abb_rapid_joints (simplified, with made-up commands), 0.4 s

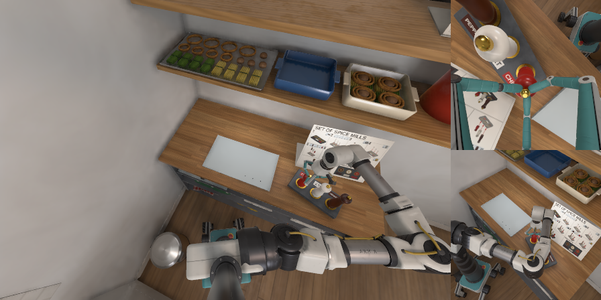R joints 58 105 -60 111 -84 84 116, 325 -501 120, 1 -1 -100, 30 95 0, 11, tips 0 -13 161, 9 6 161, -9 8 161. Torso joints 362. Base. Camera 62 -11 1010, 49 -5 -87, -10 -100 0
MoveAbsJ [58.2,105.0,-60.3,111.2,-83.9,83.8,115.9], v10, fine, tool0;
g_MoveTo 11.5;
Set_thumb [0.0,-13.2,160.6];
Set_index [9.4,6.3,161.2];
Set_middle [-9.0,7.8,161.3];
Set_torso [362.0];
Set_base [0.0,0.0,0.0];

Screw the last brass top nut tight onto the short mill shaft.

MoveAbsJ [59.6,104.9,-60.5,111.3,-83.7,85.4,116.0], v20, fine, tool0;
g_MoveTo 15.2;
Set_thumb [0.0,-15.9,161.0];
Set_index [11.0,7.4,161.7];
Set_middle [-10.6,9.0,161.7];
Set_base [0.2,0.1,0.0];
